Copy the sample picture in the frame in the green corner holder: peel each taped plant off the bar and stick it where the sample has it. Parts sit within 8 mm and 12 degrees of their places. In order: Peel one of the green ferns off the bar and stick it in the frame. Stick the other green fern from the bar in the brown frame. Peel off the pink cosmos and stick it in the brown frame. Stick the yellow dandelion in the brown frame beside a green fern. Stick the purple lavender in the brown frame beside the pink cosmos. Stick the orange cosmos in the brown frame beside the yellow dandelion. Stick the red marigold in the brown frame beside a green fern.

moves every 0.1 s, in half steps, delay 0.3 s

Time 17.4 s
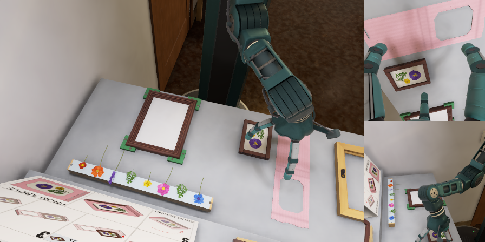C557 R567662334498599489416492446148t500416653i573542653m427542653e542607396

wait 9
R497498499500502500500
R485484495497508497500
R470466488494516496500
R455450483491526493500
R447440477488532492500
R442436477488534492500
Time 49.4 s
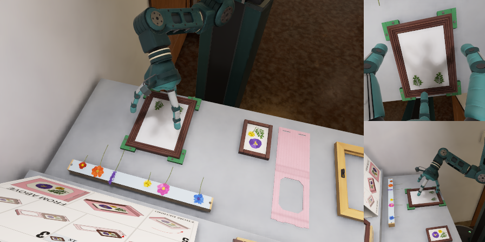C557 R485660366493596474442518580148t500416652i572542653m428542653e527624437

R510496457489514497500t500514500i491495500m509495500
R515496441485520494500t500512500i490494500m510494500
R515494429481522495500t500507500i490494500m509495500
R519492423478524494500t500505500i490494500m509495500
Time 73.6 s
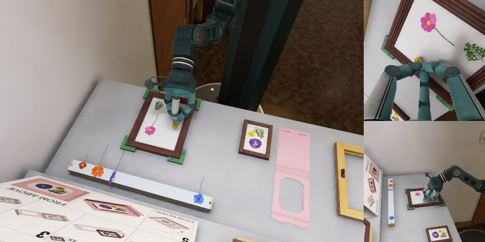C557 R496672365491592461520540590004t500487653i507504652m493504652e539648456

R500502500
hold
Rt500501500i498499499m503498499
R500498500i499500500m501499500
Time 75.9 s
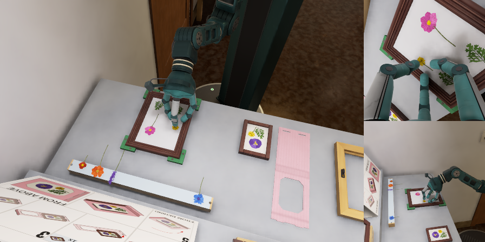C557 R496671365491592461517540590025t500480653i519511653m482511653e538648455

R489504482498474514500
R490506484498478511500m501500500
R495508490499486507500
R500510497500494503500
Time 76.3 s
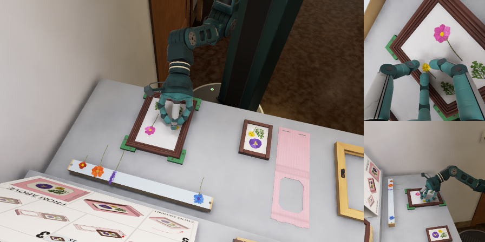C557 R493671360489590458494542591023t500480653i517510653m482510653e534647451

R500510500
R499512502
hold
Rm497502502
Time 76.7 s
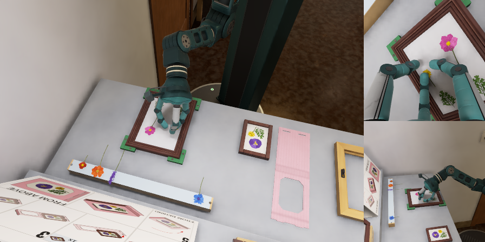C557 R493672358489589456484542589022t500480653i517510653m485509652e534647450

Rm495503502
hold
R498504499t500498500i502501500m492505503
R497490497t500495500i504502500m488507503
R494476492m487507503
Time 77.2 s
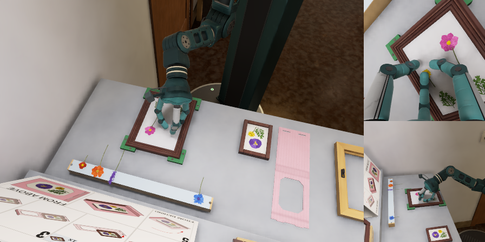C557 R493673358489589456484542589021t500480653i517510653m486508651e534647450

R478466476497506497500
R459466459491514495500m500500499
R439478445488522492500m504498499
R429490439487524491500
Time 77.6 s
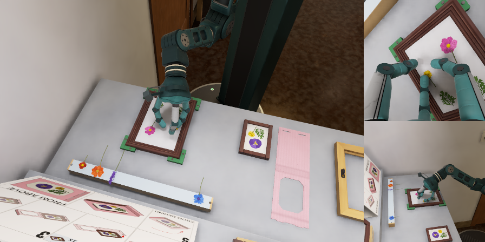C557 R490668356489589456486543589035t500476653i521512653m475515654e531646447

R424498438484526491500
R423498436484526491500
R424498435484526491500
R427498437485526493500
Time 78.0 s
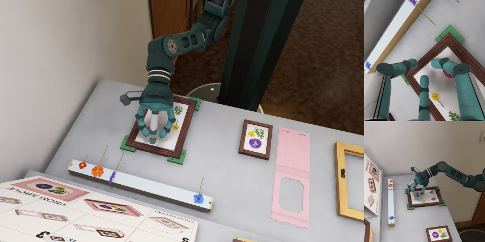C557 R473666341486584448506553585033t500476653i521512653m478513653e523641438

R436498448487522494500
R450498460490518497500
R473500479493512499500
R492500493497504500500
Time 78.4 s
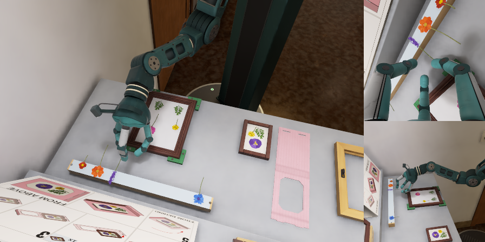C557 R460665330482581443522559577033t500476653i521512653m478512653e515634428

hold
hold
R500508497t500503500i497498500m502499500
R498514493500498500500t500505500i495497500m504497500
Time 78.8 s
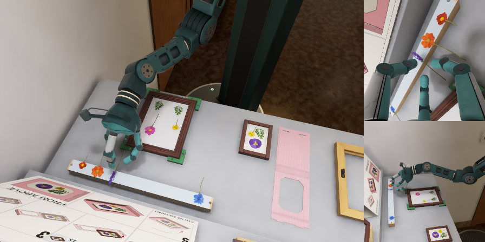C557 R456665327480579442526561575033t500476653i521512653m478512653e513632425

R498516493500496500500t500505500
R497518495500496500500t500505500i495497500m505497500
R497518495t500505500m505497500
R497514495500498500500t500501499i498499499m502499499
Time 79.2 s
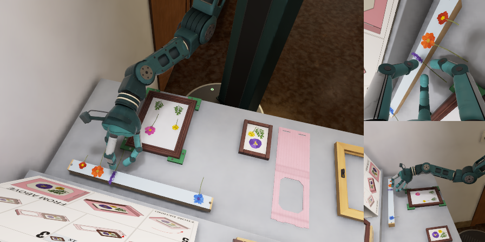C557 R456668326481579442525561575023t500481653i517510653m482510653e512631425

R498510496t500505498i493496497m506497497
Rt500501500i499499500m502499500
hold
hold
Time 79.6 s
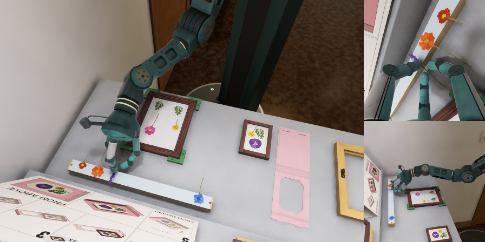C557 R455671325482579442524561576015t500484652i513507652m486508651e511630423

Rt500502500i498499500m502499500
Rt500502500m502499500
Rt500502500m502499500
Rt500502500i497498499m502499500
Rm503499499
Rt500502500i497498499m503498499
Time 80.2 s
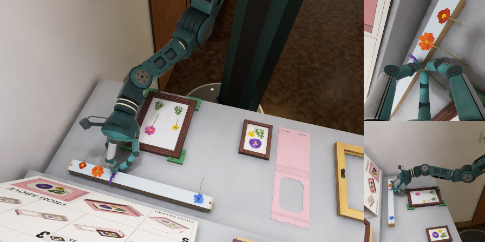C557 R455671325482579442524561575009t500487652i511506652m489507652e511630423

Rt500502500i497498499m503498499
hold
Ri497498499m503498499
Ri496498498
Rt500501499m504498498
hold
R500500500t500500499i496498498
R501492498m504498498
R501482498
R500478497t500500501
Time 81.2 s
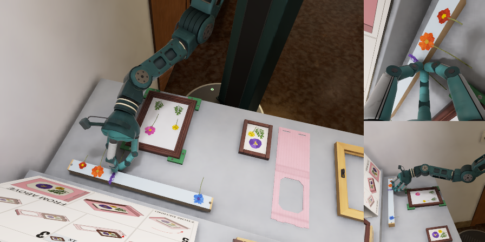C557 R455671325482579442524561575003t500488652i507504652m492505652e511630423

R498478499
R498478499499498502500
R498480499
R500488500
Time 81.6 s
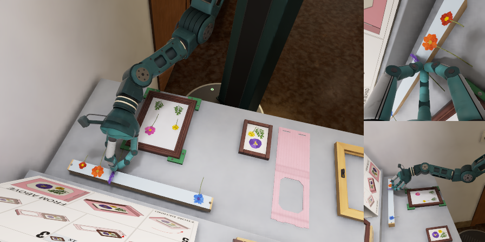C557 R455666324482579442524561575003t500488653i507504651m492504652e511630423

hold
hold
hold
R514500517501500498500
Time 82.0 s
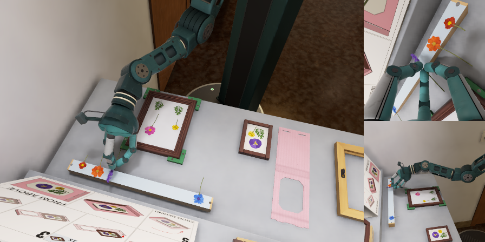C557 R455664324482579441523562575003t500488653i507504651m492504652e511630423

R531500537504500498500
R545502555504500498500
R553502564506500500500
R556504569507498498500
R556504569508498497500
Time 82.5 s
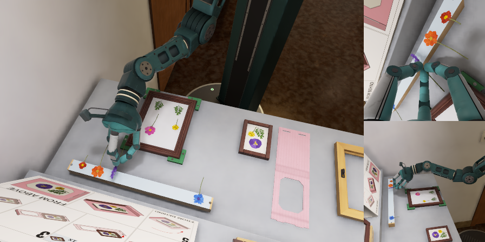C557 R460664330482580442523560576003t500488653i507504651m492504652e516635429

R555504571
R556504569507500498500
R555508565507498498500
R547512556505498497500
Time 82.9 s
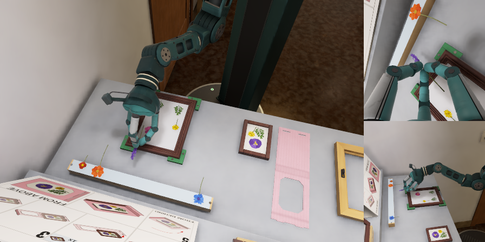C557 R474665347484583446524556579003t500488653i507504651m492504652e526643442

R528520535
R511526512503500500500
R502528501
R498524499
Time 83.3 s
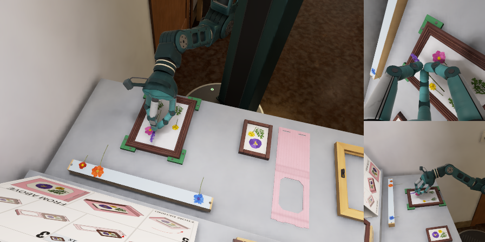C557 R483667359485585449524553581003t500488653i507504651m492504652e534647452

R500518500
R500514500
R500508500
hold
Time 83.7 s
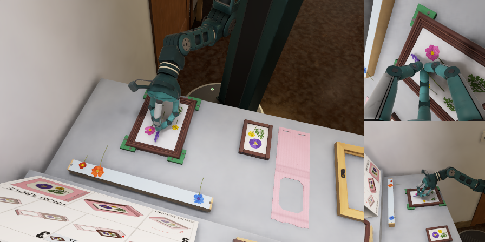C557 R483672359485585450524552582003t500488653i507504651m492504652e535647453

hold
Ri498499499m502499499
Ri499500500m501500500
R500498500t500499500i501501500m499501500
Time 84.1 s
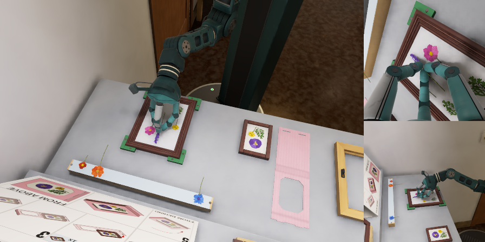C557 R483673359485585450524552582003t500488653i507504651m492504652e535647453

Rt500498500i502501500m498501500
Rt500497500i502501500m498501500
Rt500496500i503501500m497501500
Rt500494500i507504500m494504500
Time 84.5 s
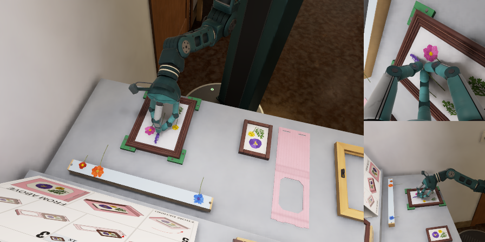C557 R483673359485585450524552582005t500487653i508505652m491505652e535647453

hold
Ri505503501m495503501
hold
hold
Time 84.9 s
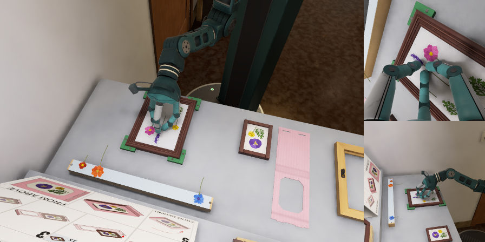C557 R483673359485585450524552582018t500481653i514508652m486508652e535647453

R500500500i502501501m498501501
Rt500501499
R500498500m498501500
R498496499m497501500
R497490495500498500500m499501500
R495488488503492503500
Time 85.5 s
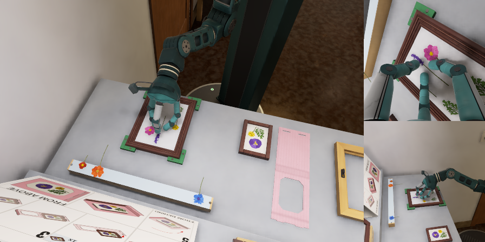C557 R483673359485585450524552582022t500481652i516510653m483510652e535647453

R490490478506482508500
R485496471511476512500
R484498470511472515500m501500500
R485500471511472515500
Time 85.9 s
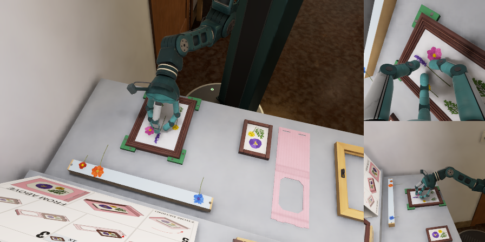C557 R482671356486586451517551584023t500481652i517510653m483510652e532646450

R487502475511474512500
R490506481508480509500
R494510492
R498512499502498501500
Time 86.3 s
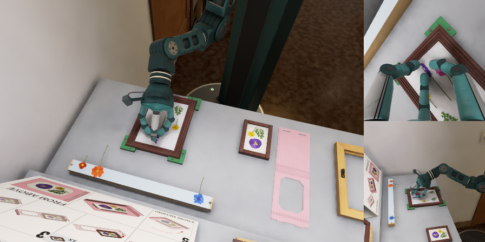C557 R479671350487589456494544590022t500481652i517510653m483510652e526643441

R502510501
R502508501500500500500
R500508500
Rm496502502
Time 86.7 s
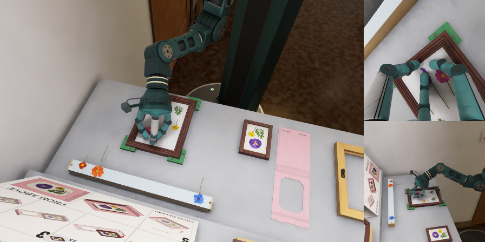C557 R478673349486589457489542590020t500481652i517510653m485508651e524642440

hold
Rm495503503
R498498499t500494500i504502499m489506503
R498480496m488507503
R483468486497502497500m488507503
R458462472491504495500i502501500m496503500
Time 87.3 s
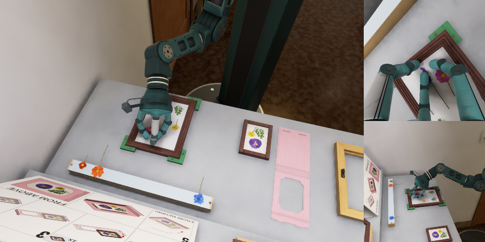C557 R478673349486589457489542590022t500480652i518510653m485509652e524642440

R432472463487508491500m502499499
R416486457484510488500m504498499
R408496453482512487500m504498499
R406498453482512487500
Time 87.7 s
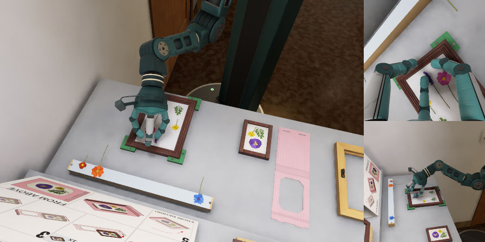C557 R470666343488587452494547588035t500475652i521512652m475514653e518638435

R415498458484510488500
R431496467487508491500
R453498478491508495500
R479498490496504499500
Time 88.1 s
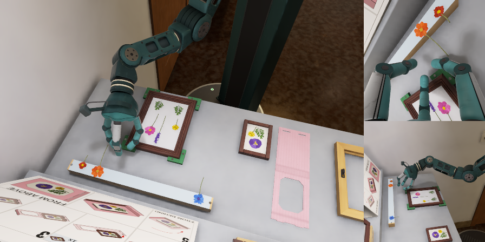C557 R452665334492582443504557582033t500475652i521512652m479512652e504628426

hold
hold
hold
R500508497t500505500i497498500m504498500
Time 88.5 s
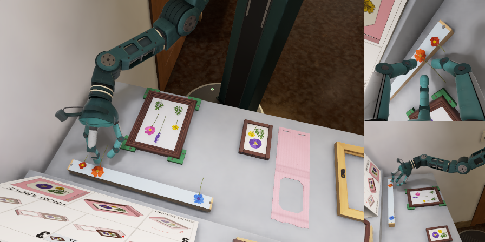C557 R444665330493579439510561579033t500475652i521512652m479512652e498622423

R497516495t500509500
R497518492t500504500i496498500m504498500
R497518492t500504500i496498500m504498500
R497518492t500503500i496498500m504498500
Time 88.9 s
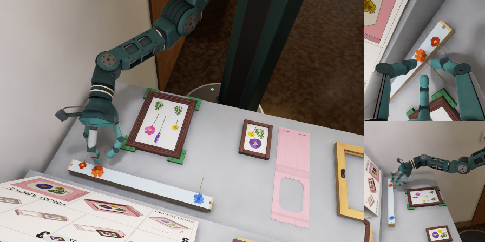C557 R444666330493579439509561579029t500478652i520511652m480511652e498621423

R495516493i496498500m504498500
Rt500502499i497498498m504498498
Rt500500501i499499500m501499500
Rt500502499i498499499m503498499
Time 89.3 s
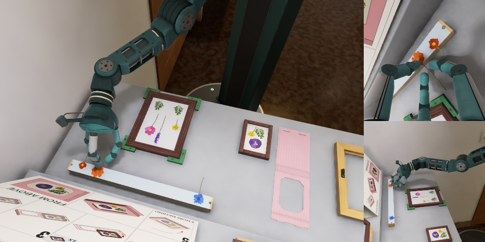C557 R443670328493579439509561579017t500484652i515509652m485508653e496617420

Rt500505498i495497498m506497497
Rt500502500i498499500m502499500
R500502500t500502500i498499500m502499500
Ri498499500m502499500
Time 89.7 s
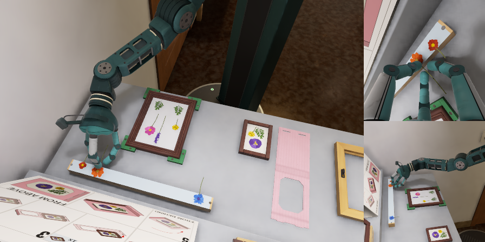C557 R443670328493579439509561579010t500487651i512507651m489506651e495617420

Rt500500501i498499500m502499500
Rt500502501i498499500m502499500
Ri498499500
Rt500501501
Rt500499500i498499500m502499500
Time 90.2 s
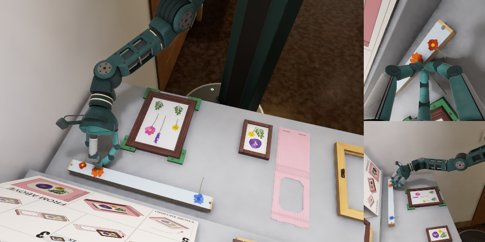C557 R443670328493579439509561579005t500489652i509505651m491505651e495617420

Rt500498500
Rt500498500
Rt500498500i498499500m504498498
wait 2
R498490499
R498482499
R500478497t500502500i496498498m504498498
R501478498
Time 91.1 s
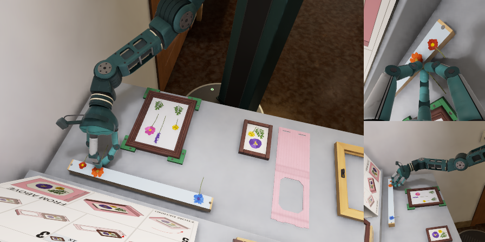C557 R443670328493579439509561579005t500486653i508504652m492505652e496617420

R501476498497500500500t500501500
R500480500
R498488499
hold
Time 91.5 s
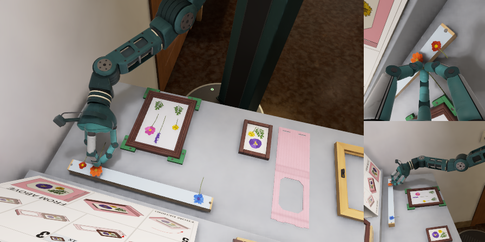C557 R443666328493579439509561578003t500488653i508504652m492504652e497619421

hold
hold
R522500514503500500500
R548500530506500500500
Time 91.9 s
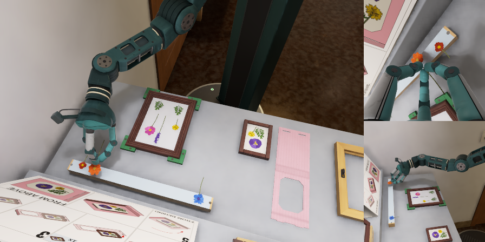C557 R443664327493579439509562578003t500488653i507504652m492504652e497619421

R571502543507500498500
R585502549508500499500
R589504553508498499500
R589504556508498499500
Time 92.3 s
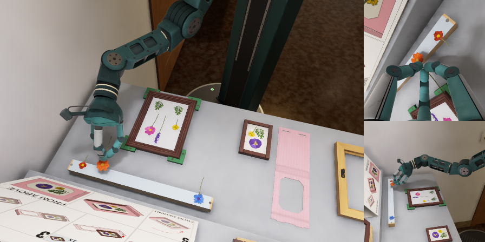C557 R454664334493581442510559580003t500488653i507504652m492504652e505629427

R591504554510498498500
R589504553510498498500
R589504553510498498500
R585504552510498498500
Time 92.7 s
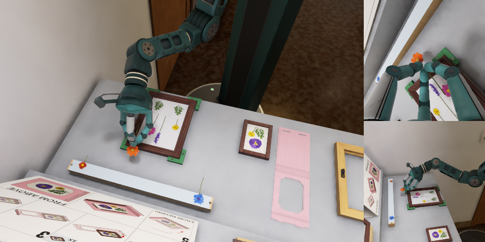C557 R471665345494584446509554584003t500488653i507504652m493504652e520640438

R561516536
R533528517504500498500
R513530506
R503528500
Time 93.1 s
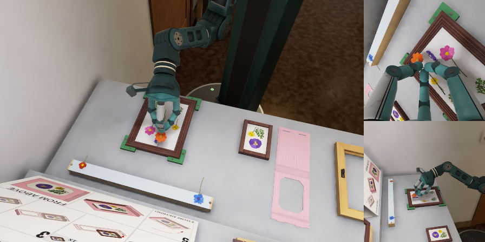C557 R489667356495587452509549587003t500488653i507504652m492504652e531646448

R500524500
R500518500
hold
hold
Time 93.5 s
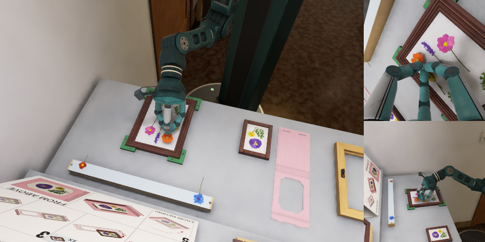C557 R490673356495588452510548587003t500488653i507504652m493504652e533646450

hold
hold
Ri497498499m503498499
Ri499499500m501499500
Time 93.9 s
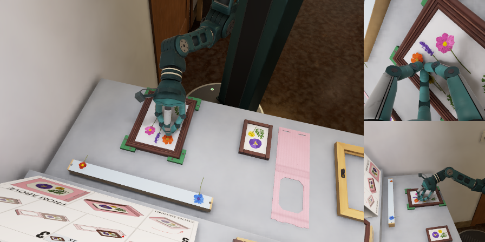C557 R490674356495588452510548587003t500488653i507504652m492504652e533647450

Ri501500500m499500500
Rt500498500i501501500
Rt500497500i502501499m498501499
Rt500496500i502501500m498501500
Rt500494500i506504500m494503500
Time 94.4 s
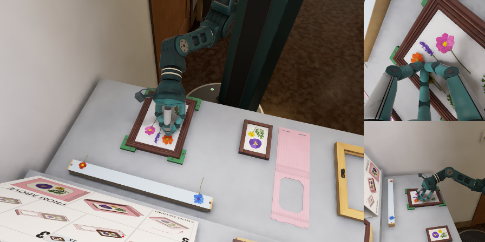C557 R490673356495588452510548587005t500487653i508505652m491505652e533647450

Ri507504501m493504501
Ri507504501
Ri506503501
Ri505503501m496502501
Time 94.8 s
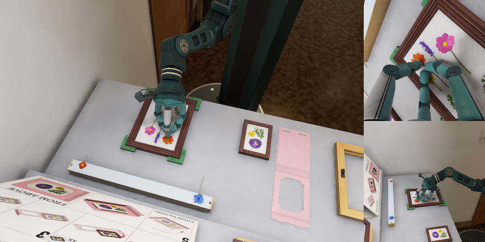C557 R490673356495588452510548587016t500481653i512507652m487507652e533646450

R500500500i505503501
Rm496502501
Rt500501500m496502501
R500498500i503502501
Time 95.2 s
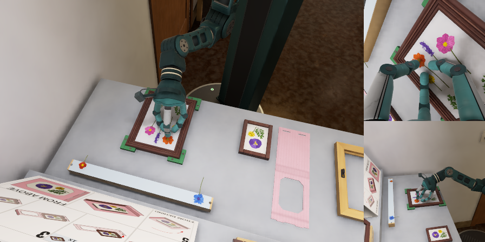C557 R490673356495588452510548587022t500480653i517510652m484509652e533646450

R498492499502498501500
R497488492500494503500m497502501
R493490484501486508500i499499500m501500500
R491494477502476513500i497499500
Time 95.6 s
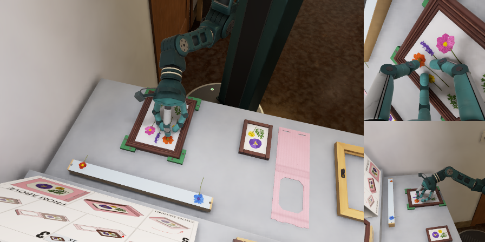C557 R490672356495588453508548588025t500481653i519511653m482511653e533646450

R491496474504472514500
R491498474504470514500m501499500
R492502475503472515500
R493504478502476513500
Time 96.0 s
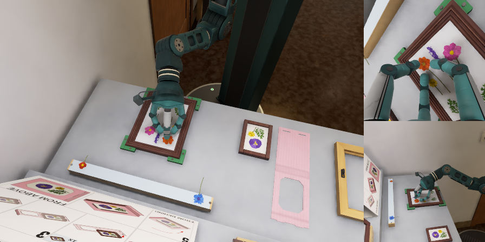C557 R488671352495588454492546588023t500481653i518510653m482510653e529645445

R495508488502484507500
R498510496500492503500
R500512500
R499512502
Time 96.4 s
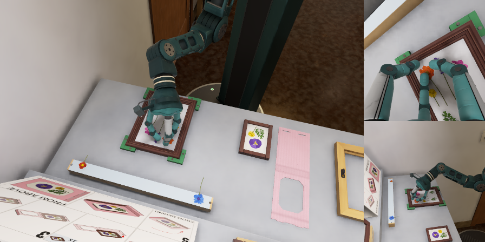C557 R487672347495589455472543586022t500481653i517510653m483510653e524642439

hold
Rm497502502
Rm496502502
Rm495503503
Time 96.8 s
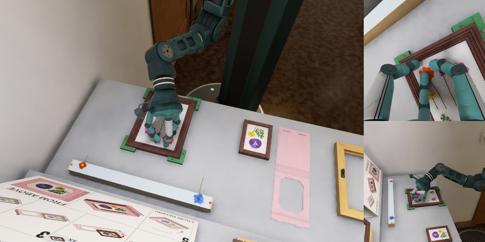C557 R487673347496589454471543586020t500481653i517510653m486508651e524642439

R498504499t500497500i502501500m492504503
R497492497502502501500t500495500i504502500m489507503
R494476495m487507503
R475466486497508497500m489506502
R449464483494514495500m499501500
